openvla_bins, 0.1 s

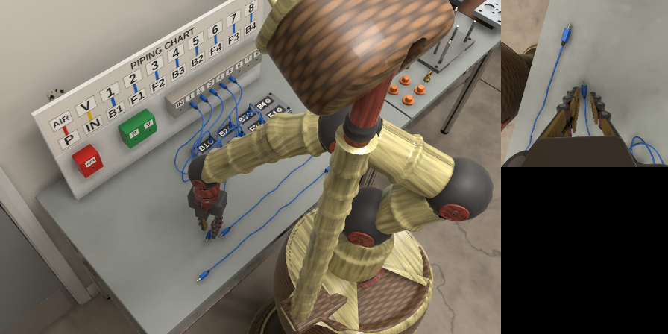R -114 168 1389, -3 57 82, -94 -30 17, 23. Base. Camera 1287, 2 -56 -83

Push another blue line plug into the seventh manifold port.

128 130 133 128 128 128 44 128 128 128
